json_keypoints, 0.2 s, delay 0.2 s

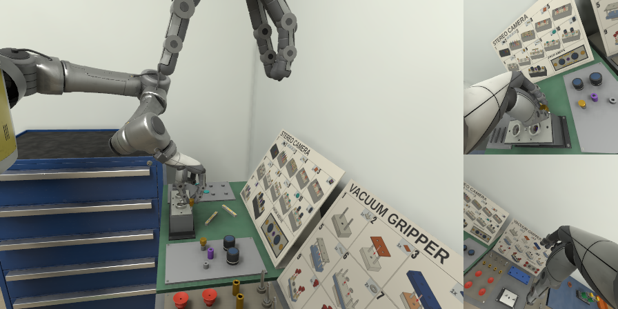R 569 -336 499, 0 0 -100, 100 0 0, 104, tips 9 -10 133, 25 112 135, 7 113 135, -11 113 131. L 554 75 119, 1 -1 -100, -94 -35 0, 8, tips 16 -38 135, 26 -63 136, 7 -61 136, -12 -47 60. Base. Camera 516 -672 509, 19 93 -32, 98 -18 4
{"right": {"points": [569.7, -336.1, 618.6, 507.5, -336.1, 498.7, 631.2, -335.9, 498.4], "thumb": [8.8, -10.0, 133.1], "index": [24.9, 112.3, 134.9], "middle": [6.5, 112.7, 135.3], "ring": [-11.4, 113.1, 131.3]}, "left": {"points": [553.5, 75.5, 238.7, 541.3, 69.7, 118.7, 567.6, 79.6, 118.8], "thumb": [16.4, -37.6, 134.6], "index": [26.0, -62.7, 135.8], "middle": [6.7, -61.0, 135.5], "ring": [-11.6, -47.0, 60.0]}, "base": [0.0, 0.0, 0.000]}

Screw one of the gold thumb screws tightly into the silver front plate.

{"right": {"points": [569.8, -336.0, 618.4, 507.6, -336.1, 498.6, 631.3, -336.0, 498.2]}, "left": {"points": [537.1, 169.3, 247.6, 528.2, 163.7, 127.7, 544.9, 174.7, 127.6], "thumb": [17.4, -58.5, 127.2], "index": [23.0, -49.7, 130.8], "middle": [6.3, -52.9, 132.0], "ring": [-11.6, -47.1, 60.0]}}
